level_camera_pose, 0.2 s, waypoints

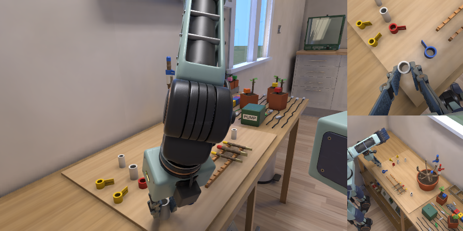R -32 324 363, -19 87 45, 92 0 40, 26. Camera 376, -1 33 94, 100 4 0
R492581341481587545592500540026

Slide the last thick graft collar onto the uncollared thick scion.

R494573347481587545592500539024
